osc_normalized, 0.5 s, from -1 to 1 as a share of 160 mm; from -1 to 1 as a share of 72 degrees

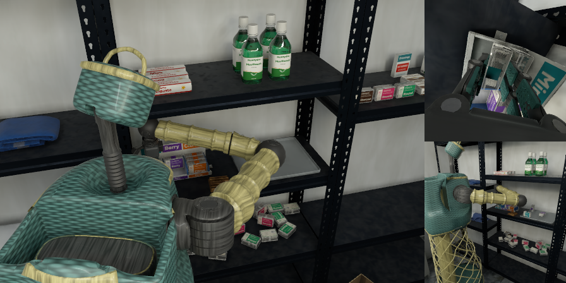R 673 113 69, 26 10 -96, 90 35 28, 32. Base. Camera -702 -350 1046, 85 12 -52, 13 -99 -3

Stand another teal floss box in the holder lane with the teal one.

[0.017, 0.003, 0.018, 0.000, 0.000, 0.000, 0.17, 0.000, 0.000, 0.000]
